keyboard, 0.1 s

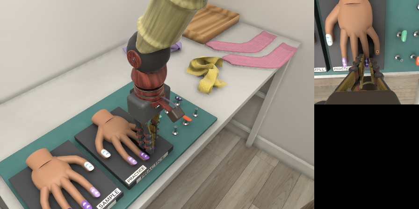R -10 522 410, 0 100 1, 67 -1 74, 13. Camera 586, 1 68 73, 100 -2 0

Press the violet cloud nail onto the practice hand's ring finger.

> r2 x13
